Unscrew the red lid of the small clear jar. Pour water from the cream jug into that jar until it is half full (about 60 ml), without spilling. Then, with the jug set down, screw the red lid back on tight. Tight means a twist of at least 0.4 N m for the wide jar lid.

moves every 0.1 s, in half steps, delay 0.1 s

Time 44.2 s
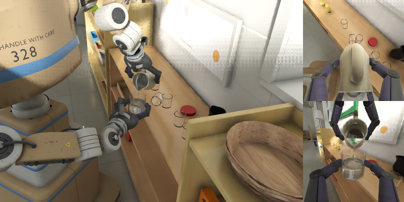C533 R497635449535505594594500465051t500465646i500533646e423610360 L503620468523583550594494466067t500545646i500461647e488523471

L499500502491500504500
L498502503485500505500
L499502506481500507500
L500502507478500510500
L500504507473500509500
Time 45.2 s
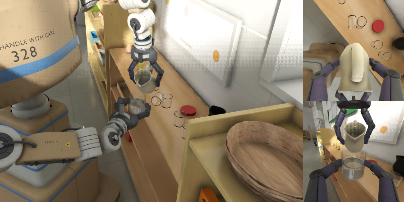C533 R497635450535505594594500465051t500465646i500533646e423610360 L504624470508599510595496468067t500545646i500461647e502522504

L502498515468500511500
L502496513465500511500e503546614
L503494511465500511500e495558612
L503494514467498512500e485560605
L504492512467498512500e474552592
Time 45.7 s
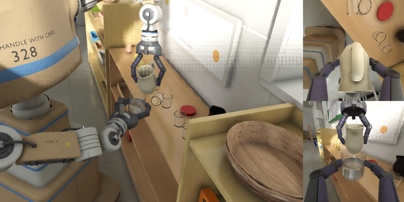C533 R497636450535505594594500465051t500465646i500533646e423610360 L505624473496597477595496469067t500545646i500461647e505534536

L503492507468500511500e471550581
L509492496472502511500e480542551
L518492485476502509500e489528529
L530490469482502506500
L537490455488502504500
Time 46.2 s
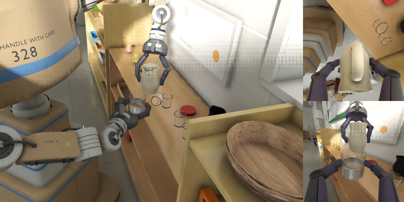C533 R497636450535505594594500465051t500465646i500533646e423610360 L508623471487587453595498469067t500544646i500461647e499546555

L543492437493502503500
L546494425497504501500
L543498418500504500500
L539504414500504500500
L534514413
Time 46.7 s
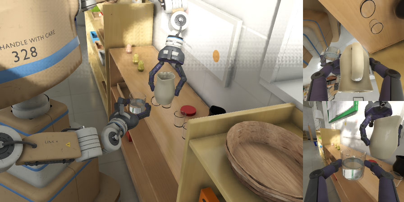C533 R497636450535505594594500465051t500465646i500533646e423610360 L521623452482585450594499466067t500545646i500461647e508545538

L533524415501502498500e522510399
L530538420501504498500
L529548426498504499500
L526560431498504499500
L524566437501504498500
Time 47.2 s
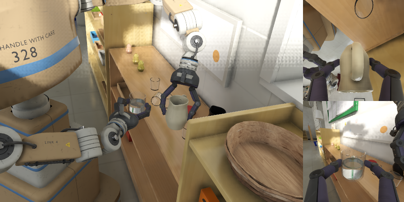C533 R497636450535505594594500465051t500465646i500533646e423610360 L529632432479584450592500462067t500544646i500461647e513550511

L521566440
L516564447501502498500
L513558459
L510548469
L506536483499500497500
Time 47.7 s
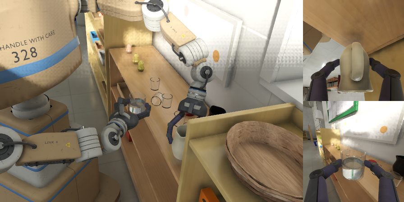C533 R497635450535505594594500465051t500465646i500533646e423610360 L535650416477585452591501459067t500545646i500461647e509567487

L501524491
L498514499
L496508502
L498502503
L496500502
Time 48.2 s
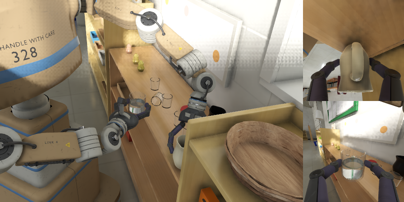C533 R497635450535505594594500465051t500465646i500533646e423610360 L536658413478585452591500458067t500544646i500461647e505575480

hold
hold
hold
L496498502t500485498i500521496
L496496502t500499500i500501500
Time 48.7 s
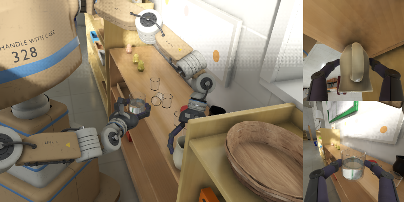C533 R497635450535505594594500465051t500465646i500533646e423610360 L536659413478585452591500458067t500545646i500461647e504576479

Lt500502500i500498500
Lt500504500i500496500
Lt500510500i500488500
Lt500520499i500475499
Lt500515500i500481500
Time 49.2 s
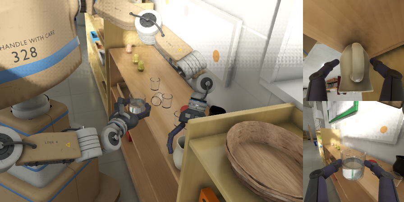C533 R497635450535505594594500465051t500465646i500533646e423610360 L537659413478585452591500459084t500553646i500452647e504576479

Lt500508500
Li500498500
Lt500499500
Lt500498500
hold
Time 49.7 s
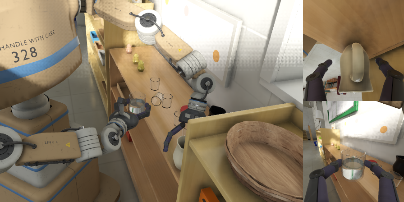C533 R497635450535505594594500465051t500465646i500533646e423610360 L537659413478585452591500459111t500565646i500437647e504576479

hold
L495494504
hold
hold
L497492505
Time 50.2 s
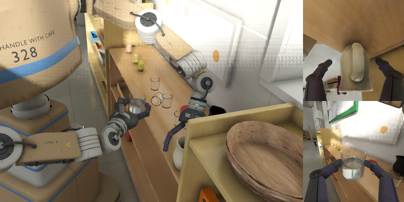C533 R497635450535505594594500465051t500465646i500533646e423610360 L537658413478585452591500459110t500563646i500437647e504576479

L496484510
L501472514
L505460522
L506452532502498501500
L508444540505492503500
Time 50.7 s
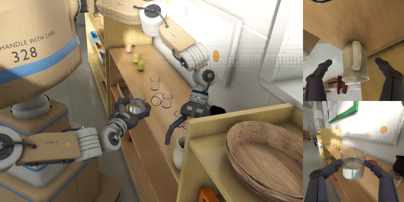C533 R497635450535505594594500465051t500465646i500533646e423610360 L538653416478585452591500459110t500563646i500437647e507570484

L508442552509482508500
L508444564516470512500
L506448574523456516500
L506454586530442521500
L508462594531434522500
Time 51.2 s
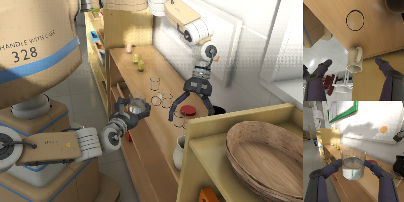C533 R497635450535505594594500465051t500465646i500533646e423610360 L541638434483589458598513488110t500563646i500437647e513556499

L509472592531432519500
L511482593532428517500
L512496592530428516500e499486525
L513512593529428513500
L514526588527428510500
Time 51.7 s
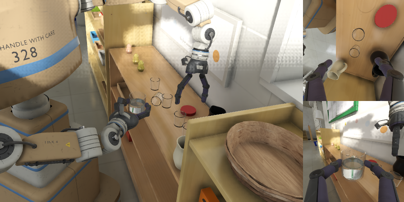C533 R497636450535505594594500465051t500465646i500533646e423610360 L546634460490596475580522555110t500563646i500437647e513549513

L510540586525426506500
L509548585525426501500
L506552579523430500500
L506554567520436498500
L504552551515448498500
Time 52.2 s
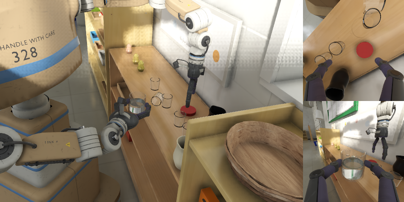C533 R497635450535505594594500465051t500465646i500533646e423610360 L549647483497600493526508596110t500563646i500437647e513556521

L500544538511462497500
L499532521507478497500
L498520508
L497508501
hold
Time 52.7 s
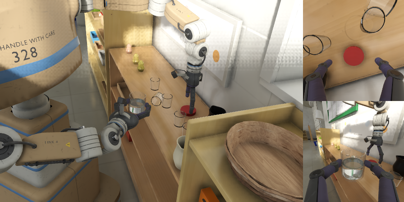C533 R497635450535505594594500465051t500465646i500533646e423610360 L550657490500600500501500600110t500563646i500437647e513563522

hold
hold
L497496501
L497498501t500495500i500506500
L497506501t500489500i500512500
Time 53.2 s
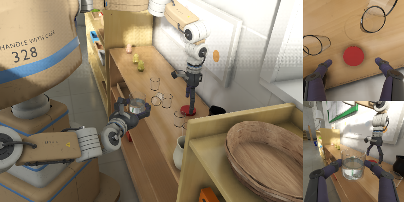C533 R497635450535505594594500465051t500465646i500533646e423610360 L550658490500600500501500600110t500563646i500437647e513563522

L498516499i500512500
L498524499t500492500i500512500
L497528501t500495500i500512500
L497522501t500496500i500512500
L498512499t500494500i500512500
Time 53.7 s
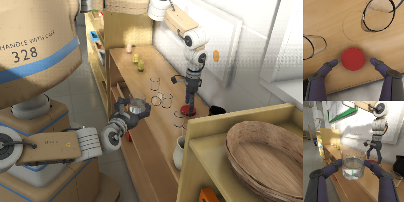C533 R497636450535505594594500465051t500465646i500533646e423610360 L551664490500600500501500600079t500550646i500455647e513567521

Lt500492500i500511500
L496498500t500491500i500505500
Lt500492500i500505500
Lt500499500i500509499
Lt500490499i500525494
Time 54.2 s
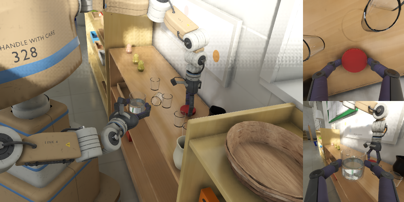C533 R497635450535505594594500465051t500465646i500533646e423610360 L550666490500600500501500600062t500542646i500463647e513568520

Lt500479496i500538487
Lt500474495i500538486
Lt500470493i500539485
hold
hold
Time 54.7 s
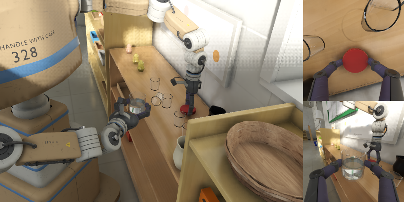C533 R497635450535505594594500465051t500465646i500533646e423610360 L550666490500600500501500600058t500543646i500468646e513568520

Lt500472494
hold
hold
L497488498
L495478497500498500500
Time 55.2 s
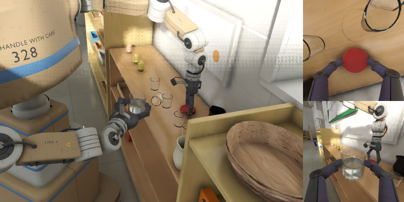C533 R497635450535505594594500465051t500465646i500533646e423610360 L550666490500600500501500600058t500543646i500468646e513568520

L488464493
L481450486500496500500
L471432478500494500500e501458506
Ri500463487 L462418470502492501500e500450500
L455414463502490501500e500442493
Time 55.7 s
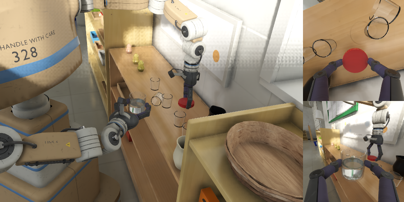C533 R497636450535505594594500465051t500465646i500533646e423610360 L547655487500600499498501600058t500543646i500468646e513561523

L449416457500490500500e496436491
L440422452500490500500e494438480
L434434450501490503500e493446472
L429440447501492503500e492450467
L423446446501492503500e490452466
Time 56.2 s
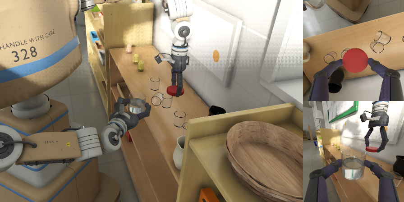C533 R497635450535505594594500465051t500465646i500533646e423610360 L533634475501600500489500599058t500543646i500468646e512545521

L421450445499490502500e487454459
L418452443499490502500e485454456
L418462443501490503500e487466448
L419472441501490503500
L429486447499492502500
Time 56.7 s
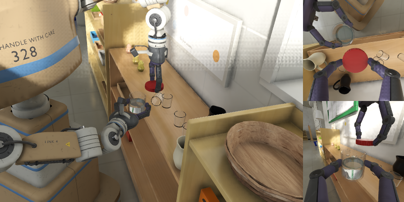C533 R497635450535505594594500465051t500465646i500533646e423610360 L512622460501600500480500598058t500543646i500468646e508532510

L442498457500494500500
L459506468500496500500
L475510480499496502500
L487508490
L497504498
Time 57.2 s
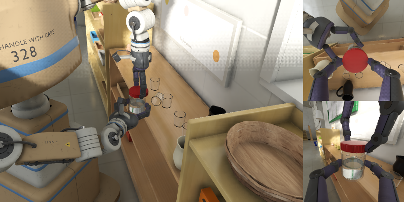C533 R497635450535505594594500465051t500465646i500533646e423610360 L498622450500600500474500597058t500543646i500468646e507532499

hold
hold
L497498501
hold
hold
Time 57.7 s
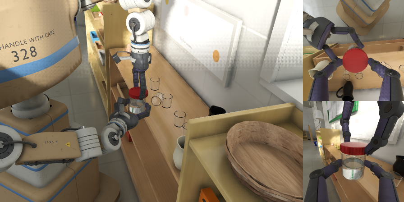C533 R497635450535505594594500465051t500465646i500533646e423610360 L498623450500600500474500597058t500543646i500468646e507533498

L497498501
L496500502
L497502501500494500500
L497504501500486500500
L497504501500476500500
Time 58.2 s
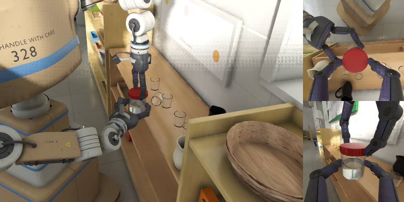C533 R497635450535505594594500465051t500465646i500533646e423610360 L498623450500600500471500596058t500543646i500468646e507533499

L499504502500468500500
L500504500500464500500e501504498
L499506502501462498500
L499506502501462498500
L499508502498466499500
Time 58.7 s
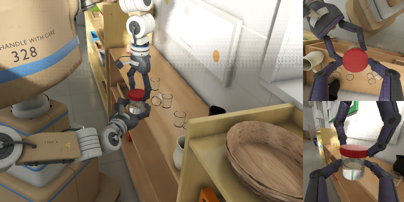C533 R497636449535505594594500465051t500465646i500533646e423610360 L498625450500600500445500584058t500543646i500468646e508535498

L497506501498478499500
hold
hold
hold
L498496499
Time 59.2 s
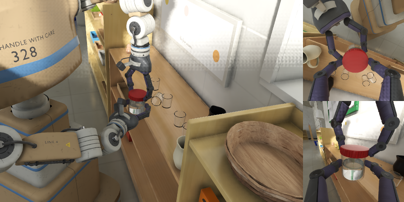C533 R496636449534505594594500466051t500466645i500533647e423610360 L498625450500600501433499574058t500543646i500468646e508536498

L498488499498500499500
L497486498498506499500
L496488500498512499500
L497490501500522500500
L498492499500532500500
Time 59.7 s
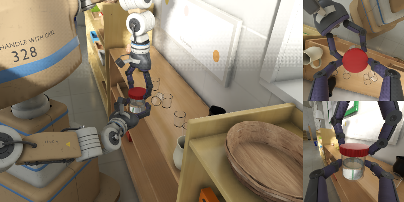C533 R497635450534505594594500466051t500466645i500533647e423610360 L498623450500600500437500578058t500543646i500468646e508534499

L497496498500538500500
L496498500500536500500
L496498500500536500500
L496498500500534500500e496492495
L497498501500520500500
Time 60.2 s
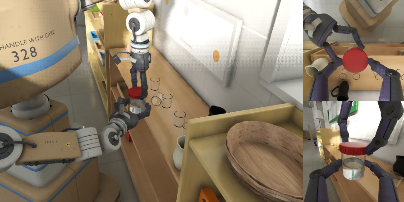C533 R497635450535505594594500465051t500466645i500533647e423610360 L498623450499600500467500595058t500543646i500468646e507533499

hold
hold
L498498499
L499498497
L500500500501494498500
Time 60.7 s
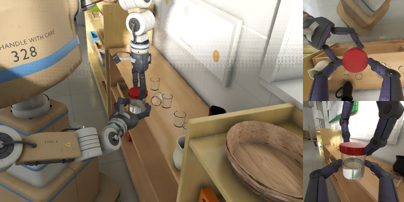C533 R497635450535505594594500465051t500466645i500533647e423610360 L498623449499600500473500596058t500543646i500468646e507532498

L499504502501486498500
L497504501498476499500
L497504501498468499500
L499504502500464500500
L500506500500464500500
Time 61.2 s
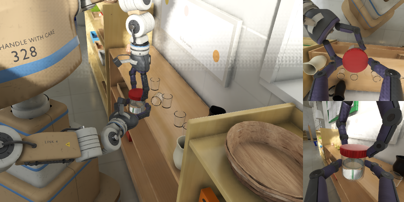C533 R497636450535505594594500465051t500466645i500533647e423610360 L498624450500600500457500590058t500543646i500468646e507534498

L499506502500464500500
L499506502500466500500
L499506502500478500500
hold
hold
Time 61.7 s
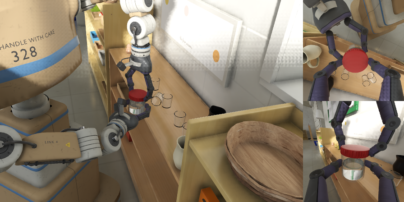C533 R496636449534505594594500466051t500466645i500533647e423610360 L498625450499600501432499574058t500543646i500468646e508536498

L498494499
L498488499
L498486499498504499500
L496486500498512499500
L496488500498524499500
